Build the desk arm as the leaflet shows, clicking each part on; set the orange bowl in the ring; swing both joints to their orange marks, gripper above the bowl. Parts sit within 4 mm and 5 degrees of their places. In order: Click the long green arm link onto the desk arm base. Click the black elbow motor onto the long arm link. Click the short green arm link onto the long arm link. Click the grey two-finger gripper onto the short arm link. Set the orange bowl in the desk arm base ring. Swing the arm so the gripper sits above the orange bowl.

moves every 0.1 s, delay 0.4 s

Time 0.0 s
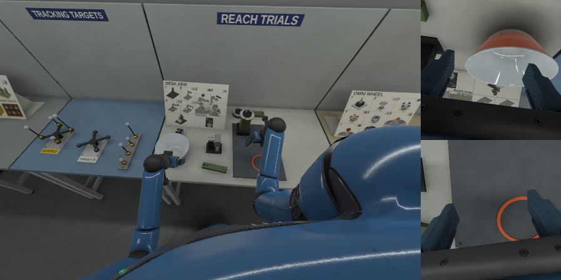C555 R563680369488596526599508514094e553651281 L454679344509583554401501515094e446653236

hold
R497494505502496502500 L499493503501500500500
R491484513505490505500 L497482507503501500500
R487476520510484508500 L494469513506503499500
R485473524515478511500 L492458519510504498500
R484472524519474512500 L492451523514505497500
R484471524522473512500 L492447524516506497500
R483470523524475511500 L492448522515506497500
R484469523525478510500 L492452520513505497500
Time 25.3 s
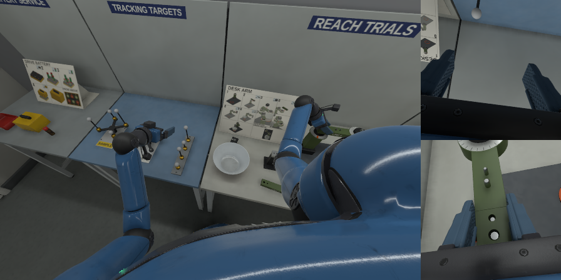C555 R654654373578560482478500402042e573631312 L446636363524557578404500529094e441648252

hold
R499501500500500500500
hold
R500499500
hold
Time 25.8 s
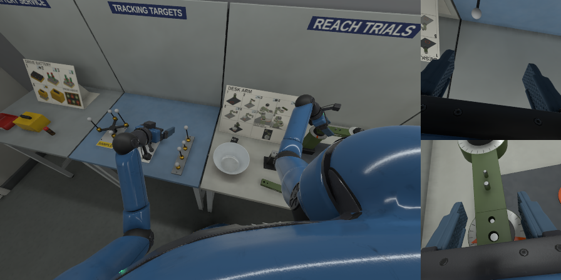C555 R655653374578560483478500402070e574631313 L446636363524557579404500529094e442648252

R500498500
R500491500
R498482501
R486482504
R472487509500501501500
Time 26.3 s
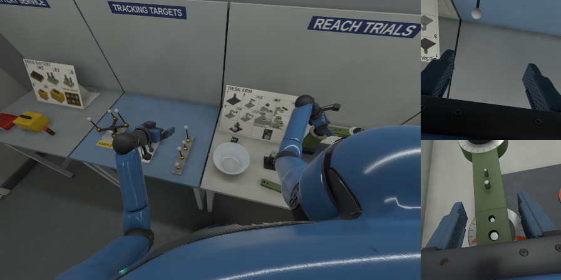C555 R654653374578560483478500402070e574631313 L446636363524557578404500529094e442648252

R459500514500502503500
R450511518501502504500
R447516519501502504500
R447517519501503505500
R448517517501503506500
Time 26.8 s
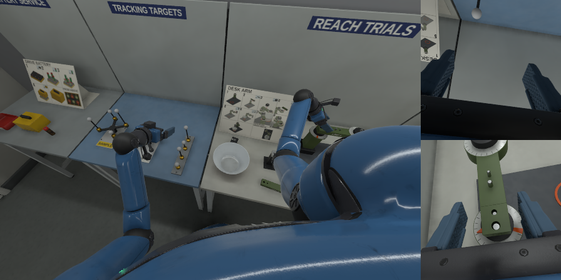C555 R648646376578560483478500402070e571630315 L446636363524557578404500529094e441648252

R447517516502503507500
R446518513502504507500
R445519510502504507500
R445519508502503507500
R444520505502503508500
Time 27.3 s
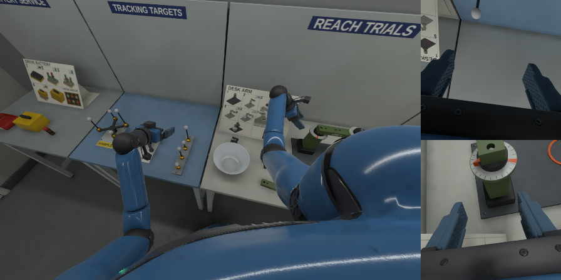C555 R620654386572567480474500404070e561628320 L446636363524557578404500529094e442648252

R444520502503504508500
R445520501503504507500
R445520498502503506500
R445520497502503506500
R445520495502503506500
